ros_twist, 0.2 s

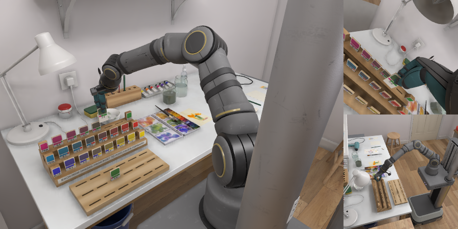R 643 11 191, -1 0 -100, 100 0 -1, 0, tips 12 35 104, 17 47 105, 3 47 105. Base. Camera -129 366 634, 64 -59 -49, -67 -75 2

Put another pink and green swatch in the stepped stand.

twist: {linear: {x: 0.115, y: -0.089, z: -0.077}, angular: {x: 0.00, y: 0.00, z: 0.00}}
gripper: {position: 0.000}
thumb: {thumb_x: 0.000, thumb_y: 0.000, thumb_z: 0.000}
index: {index_x: 0.000, index_y: 0.000, index_z: 0.000}
middle: {middle_x: 0.000, middle_y: 0.000, middle_z: 0.000}
cmd_vel: {linear: {x: 0.000, y: 0.000}, angular: {z: 0.00}}
